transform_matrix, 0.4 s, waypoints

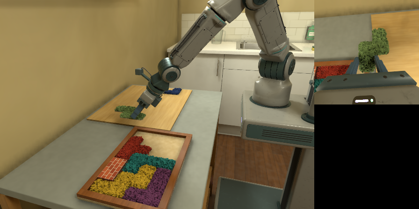R 572 283 89, 59 2 -81, 3 -100 0, 47. Base. Camera 222 1031 469, 31 -87 -39, -95 -32 -2
matrix: 0.805 0.033 0.592 0.572 0.025 -0.999 0.022 0.283 0.593 -0.003 -0.805 0.089; gripper: 0.047
base: 0.000 0.000 0.000

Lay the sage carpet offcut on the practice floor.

matrix: 0.799 0.029 0.601 0.457 0.025 -1.000 0.015 0.367 0.601 0.004 -0.799 0.082; gripper: 0.037
